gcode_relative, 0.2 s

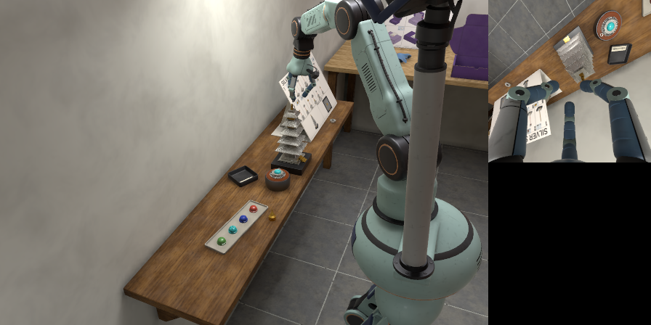R 430 -411 304, 11 -4 -99, 90 43 8, 38, tips 0 -27 146, 23 14 147, -23 13 147. Base. Camera -68 991 961, 39 -74 -54, -90 -44 -5

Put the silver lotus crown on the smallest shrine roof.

G91 G1 X-8.0 Y-24.6 Z11.6 A-4.8 B-4.0 C-4.7 S38.3
